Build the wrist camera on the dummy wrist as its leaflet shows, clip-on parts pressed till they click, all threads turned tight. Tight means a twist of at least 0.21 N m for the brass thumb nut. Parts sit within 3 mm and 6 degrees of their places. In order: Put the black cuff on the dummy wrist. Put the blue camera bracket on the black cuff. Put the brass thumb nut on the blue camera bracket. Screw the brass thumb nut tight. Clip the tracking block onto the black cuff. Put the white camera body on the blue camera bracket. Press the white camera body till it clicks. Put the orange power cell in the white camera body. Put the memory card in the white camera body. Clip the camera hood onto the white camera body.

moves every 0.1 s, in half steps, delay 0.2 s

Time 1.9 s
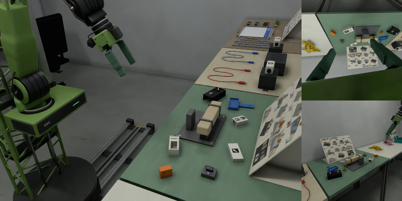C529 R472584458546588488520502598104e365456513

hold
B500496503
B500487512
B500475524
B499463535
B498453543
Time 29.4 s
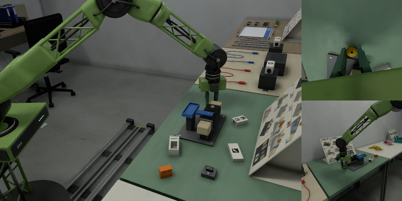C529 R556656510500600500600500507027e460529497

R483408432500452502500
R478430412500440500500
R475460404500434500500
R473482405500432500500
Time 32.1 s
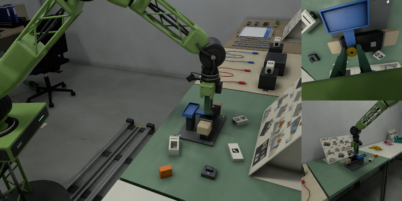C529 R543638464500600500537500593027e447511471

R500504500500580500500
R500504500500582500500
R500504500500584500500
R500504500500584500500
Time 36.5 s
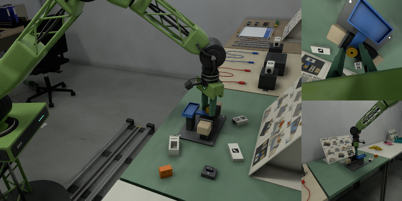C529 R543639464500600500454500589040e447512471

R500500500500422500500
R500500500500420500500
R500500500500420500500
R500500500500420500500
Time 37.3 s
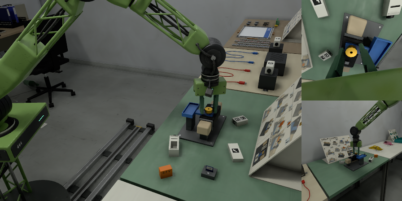C529 R543639464500600500401500487040e447512471

R500500500500420500500
R500500500500420500500
R500500500500420502500
R500500500500420502500
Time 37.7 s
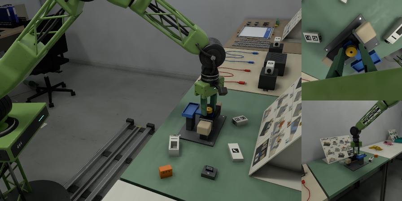C529 R543639464500600500426500432040e447512471

R500500500500420500500
R500500500500422500500
R500500500500422500500
R500502500500420500500
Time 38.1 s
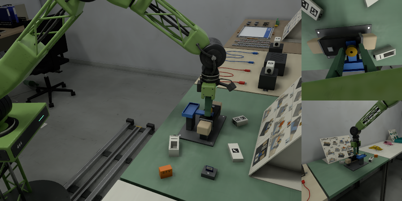C529 R543639464500600500479500402040e447512471

R500498500500420500500
R500500500500420500500
R500500500500420500500
R500500500500420500500
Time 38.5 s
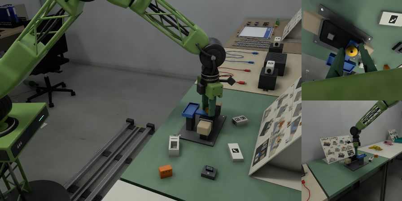C529 R543639464500600500539500408040e447512471

R500500500500420500500
R500500500500420500500
R500500500500420500500
R500500500500420500500
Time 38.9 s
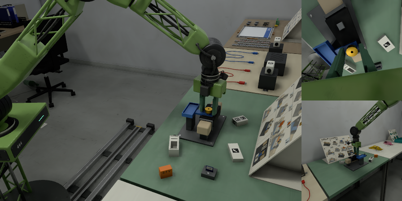C529 R543639464500600500585500447040e447512471

R500500500500420500500
R500500500500420500500
R500500500500420500500
R500500500500422500500
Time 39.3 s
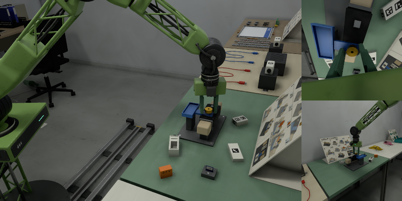C529 R543639464500600500600500506040e447512471

R500500500500422500500
R500500500500424500500
R500500500500450500500
R500500500500482500500
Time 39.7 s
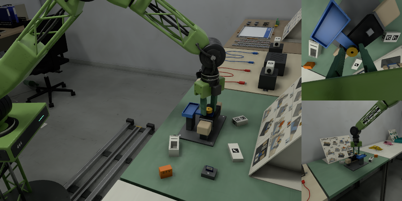C529 R543639464500600500579500562040e447512471

hold
R500500500500500500461
hold
hold
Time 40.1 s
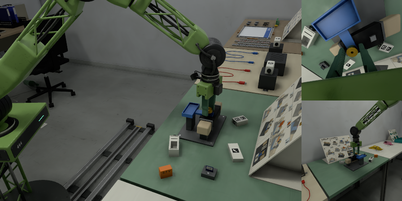C529 R543639464500600500563500578040e447512471

hold
hold
hold
hold
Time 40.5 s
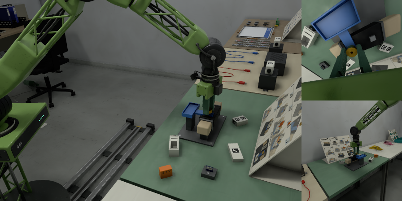C529 R543639464500600500563500578028e447512471

hold
R500500500500534500500
R500500500500568500500
R500500500500580500500
R500500500500580500500
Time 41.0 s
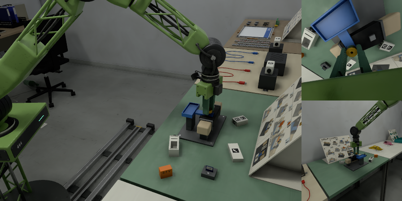C529 R543639464500600500571500571027e447512471

R498500500500580500500
R498500500500580500500
R500500500500580500500
R500500500500580500500
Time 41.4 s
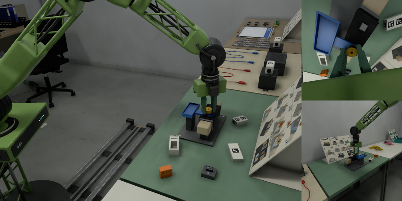C529 R543639464500600500598500517027e447512471

R498500500500580500500
R498500500500580500500
R498500500500580502500
R498500500500580502500
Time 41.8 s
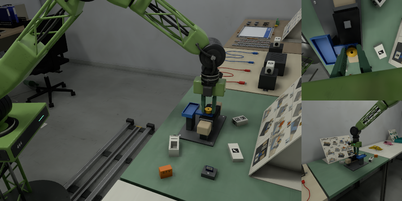C529 R543639464501600500591499457027e447512471

R498500500500580500500
R498500500500580500500
R498500500500580502500
R498500500500580502500
